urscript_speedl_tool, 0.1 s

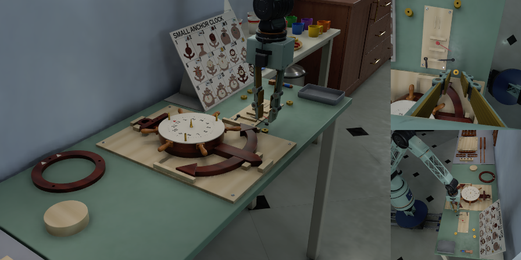R 215 596 1256, 0 100 1, 80 0 -59, 34. Base. Camera 657, -1 46 89, 100 1 0

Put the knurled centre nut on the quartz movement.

speedl(in_tool([0.000, 0.000, 0.000, 0.00, 0.00, 0.00]), a=5)
rq_move(206)
set_base([0.000, 0.000, 0.00])
